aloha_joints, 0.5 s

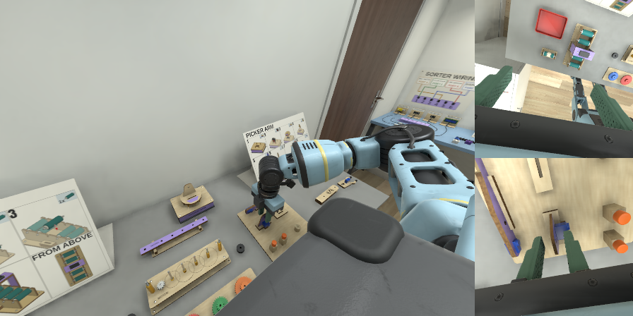R joints 104 72 -113 119 79 -71 -38, 367 -363 55, -1 -1 -100, -100 6 0, 28. L joints 4 128 24 102 130 -93 24, 373 400 418, 0 0 -100, 0 -100 0, 110. Torso joints 494. Base. Head -37 35. Camera 115 -53 580, 66 -49 -57, -60 -80 0
[0.077, 2.242, 0.427, 1.774, 2.263, -1.622, 0.423, 1.00, 1.823, 1.249, -1.978, 2.069, 1.386, -1.237, -0.657, 0.25, 0.494, 0.000, 0.000, 0.000, -0.641, 0.609]

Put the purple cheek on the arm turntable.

[0.076, 2.242, 0.427, 1.774, 2.263, -1.621, 0.422, 1.00, 1.820, 1.248, -1.978, 2.067, 1.383, -1.234, -0.657, 0.01, 0.494, 0.000, 0.000, 0.000, -0.641, 0.609]
